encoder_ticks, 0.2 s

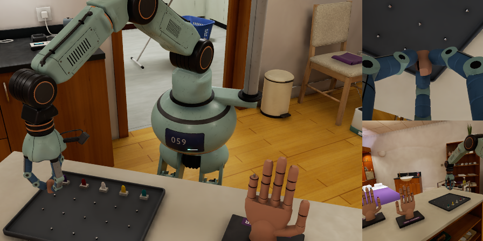R joints 20 41 70 3 62 -22, 569 -211 113, 0 0 -100, 100 1 0, 15, tips 0 -15 146, 13 8 146, -14 8 146. Torso joints 285. Base. Camera 1192 267 684, -85 -21 -48, -25 97 1
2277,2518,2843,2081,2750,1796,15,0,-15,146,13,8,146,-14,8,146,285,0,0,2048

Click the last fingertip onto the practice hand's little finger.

2232,2464,2894,2074,2753,1907,1,0,5,135,-11,-8,129,11,-6,129,285,0,0,2048
